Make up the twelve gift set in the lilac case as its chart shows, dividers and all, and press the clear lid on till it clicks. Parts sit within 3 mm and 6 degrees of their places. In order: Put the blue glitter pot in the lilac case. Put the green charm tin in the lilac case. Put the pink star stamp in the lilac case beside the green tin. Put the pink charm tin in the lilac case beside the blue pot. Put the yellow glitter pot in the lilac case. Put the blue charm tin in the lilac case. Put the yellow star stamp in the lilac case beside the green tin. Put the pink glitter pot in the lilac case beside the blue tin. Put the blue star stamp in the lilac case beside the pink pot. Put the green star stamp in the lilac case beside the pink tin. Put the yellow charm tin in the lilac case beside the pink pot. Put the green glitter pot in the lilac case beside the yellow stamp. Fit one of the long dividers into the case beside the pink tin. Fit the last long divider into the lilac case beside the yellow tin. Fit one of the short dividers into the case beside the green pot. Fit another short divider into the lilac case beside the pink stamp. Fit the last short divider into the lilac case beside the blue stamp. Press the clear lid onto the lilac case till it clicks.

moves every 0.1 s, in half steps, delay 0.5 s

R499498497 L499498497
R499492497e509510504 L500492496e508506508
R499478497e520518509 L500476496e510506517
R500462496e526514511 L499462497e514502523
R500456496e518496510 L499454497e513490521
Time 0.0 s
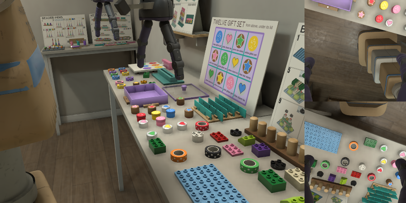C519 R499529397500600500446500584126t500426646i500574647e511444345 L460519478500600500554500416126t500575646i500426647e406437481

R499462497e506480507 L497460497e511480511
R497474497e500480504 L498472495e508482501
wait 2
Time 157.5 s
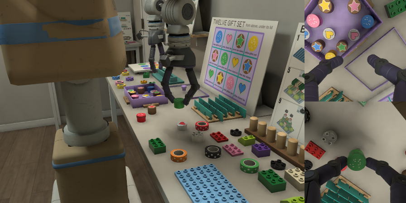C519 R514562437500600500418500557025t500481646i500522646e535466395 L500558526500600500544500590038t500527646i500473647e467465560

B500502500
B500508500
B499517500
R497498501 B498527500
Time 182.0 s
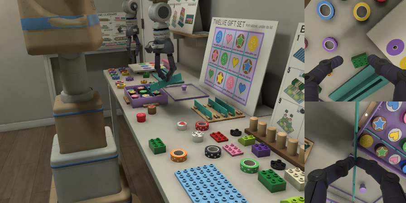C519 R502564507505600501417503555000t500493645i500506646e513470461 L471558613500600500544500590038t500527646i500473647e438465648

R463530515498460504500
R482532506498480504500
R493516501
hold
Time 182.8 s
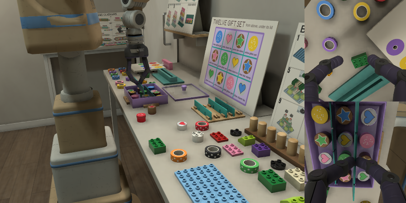C519 R480570518500600500404500473000t500493645i500506646e507474481 L471558613500600500544500590038t500527646i500473647e438465648

R500498496
hold
R500498496
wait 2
R496498498494500498500
R494500499490500498500
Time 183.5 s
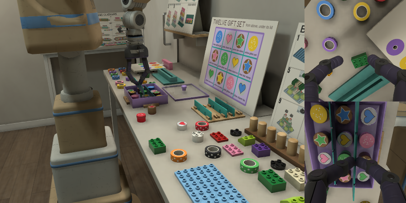C519 R480570518500600500404500474000t500493645i500506646e507474480 L471558613500600500544500590038t500527646i500473647e438465648

R494502499
R497504497496500498500
R499504497
R499504497
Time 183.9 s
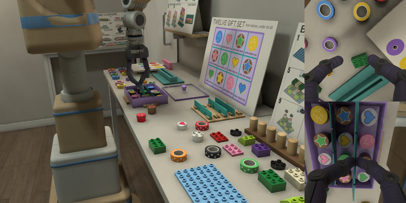C519 R480570518501600499404500474000t500493645i500506646e507474481 L471558613500600500544500590038t500527646i500473647e438465648

R497504501
R497502503
R497500503502500501500
R496500498
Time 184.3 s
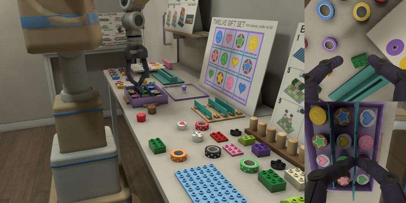C519 R480571518502600495404500474000t500493645i500506646e505474484 L471558613500600500544500590038t500527646i500473647e438465648

R497502497504500500500
R499502497506500501500
R499502497
R499504497506500502500
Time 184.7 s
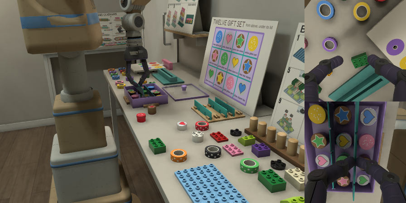C519 R480572518502600495404500473000t500493645i500506646e505475485 L471558613500600500544500590038t500527646i500473647e438465648

R499508497
R500510496504500502500
R500508496
hold
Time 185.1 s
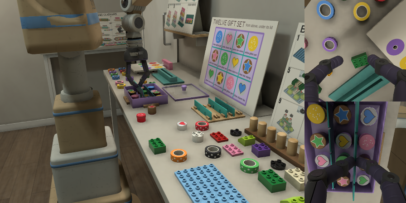C519 R480572518501600498404500474000t500493645i500506646e506476483 L471558613500600500544500590038t500527646i500473647e438465648

hold
hold
hold
hold
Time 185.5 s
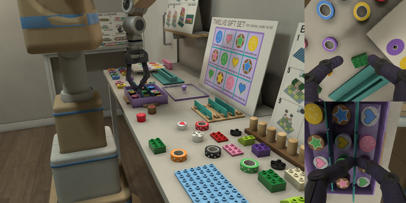C519 R480574518500600500404500474000t500493645i500506646e507477481 L471558613500600500544500590038t500527646i500473647e438465648

R501498498
hold
R496498498
R494496498
R494496498
R496498498
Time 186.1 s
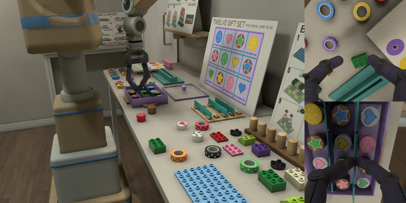C519 R480575518500600500404500474000t500493645i500506646e507478481 L471558613500600500544500590038t500527646i500473647e438465648

R499500497
R501502498
hold
hold
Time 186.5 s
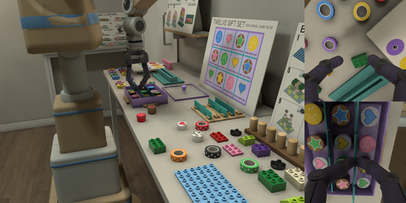C519 R480574518500600500404500474000t500493645i500506646e507478481 L471558613500600500544500590038t500527646i500473647e438465648

hold
R499508497
R500518496
R502522496
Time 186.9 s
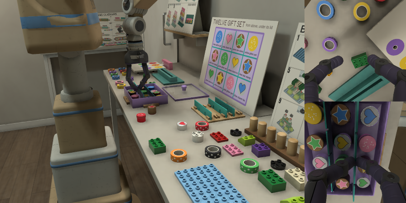C519 R480575518500600500404500474000t500493645i500506646e507478481 L471558613500600500544500590038t500527646i500473647e438465648

R502518496
R499510497
hold
R499500497501500498500
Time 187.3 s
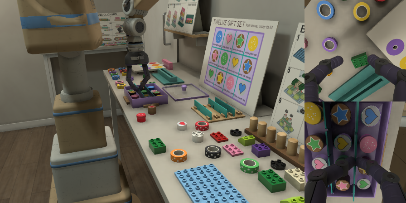C519 R480577518500600500404500474000t500493645i500506646e507480481 L471558613500600500544500590038t500527646i500473647e438465648

hold
hold
Rt500508496i500489495
Rt500503499i500496499
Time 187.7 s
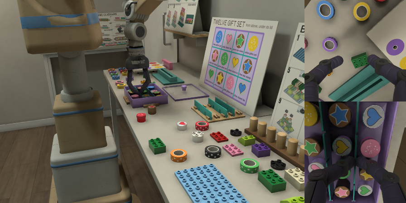C519 R480580518500600500404500474000t500493645i500506646e506481481 L471558613500600500544500590038t500527646i500473647e438465648

Rt500499500i500501500
Rt500497500i500503500
Rt500496500i500503500
hold
Ri500502500
Ri500502500
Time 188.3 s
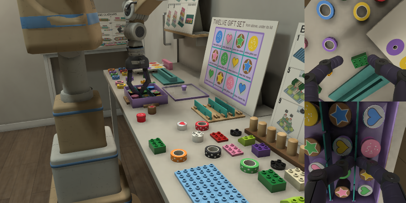C519 R481580518500600500404500474000t500492646i500508647e506481481 L471558613500600500544500590038t500527646i500473647e438465648

R496494498t500499500
R498480499
R499464497
R503446493e507456494
R510438487e512444483
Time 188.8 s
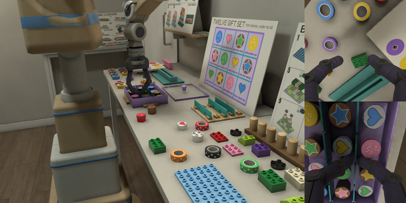C519 R481580518500600500404500474006t500488646i500511646e506482481 L471558613500600500544500590038t500527646i500473647e438465648

R526446474e515452465
R543464460e521470446
R562486442e529486421
R577494431e525488411
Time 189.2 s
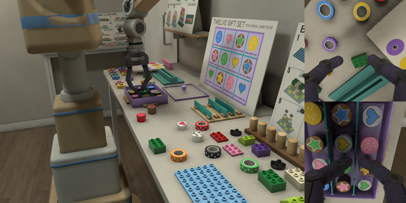C519 R481574517501600500404501473008t500487646i500512647e507477480 L471558613500600500544500590038t500527646i500473647e438465648

R584498425
R587498422
R590496421
R586498421
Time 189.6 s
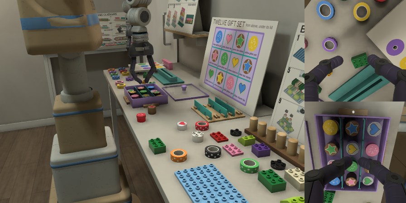C519 R487566512501600500404501473008t500487646i500512647e510470474 L471558613500600500544500590038t500527646i500473647e438466648

R586498421
R585498423e494492437
R585498423e492490451
R581498428
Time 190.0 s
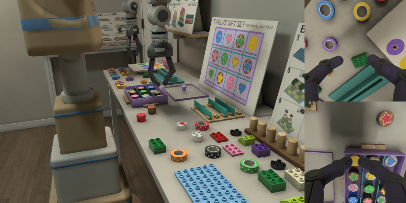C519 R505566497500600500404500473008t500487646i500512647e514468454 L471558613500600500544500590038t500527646i500473647e437466648

R564498440
R542496462
R522496479
hold
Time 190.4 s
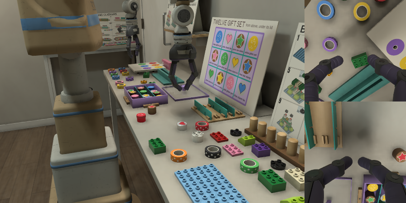C519 R523566481500600501404500474008t500487646i500512647e513467438 L471558613500600500544500590038t500527646i500473647e437466648

hold
hold
R498498499
R498502499i500499500
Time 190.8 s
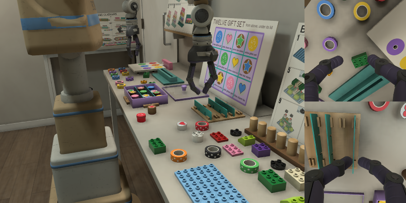C519 R536566470500600500404500473008t500487646i500512647e512466431 L471558613500600500544500590038t500527646i500473647e437466648

R498516499t500503499i500494498
R498534499t500499500i500499500
R498540499t500504499i500495498
R498540499t500500501i500502501
R498528499
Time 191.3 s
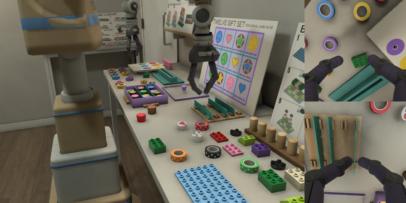C519 R536566470500600500404500473008t500487646i500512647e512466431 L471558613500600500544500590038t500527646i500473647e437466648

R496522498
R499516497
R498514499
R498508499
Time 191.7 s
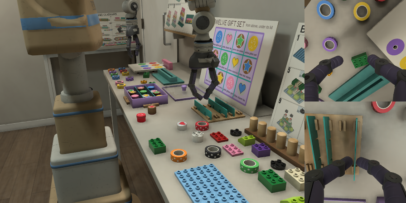C519 R536572470500600500404500474003t500489645i500509646e513470432 L471558613500600500544500590038t500527646i500473647e437466648

hold
hold
hold
hold
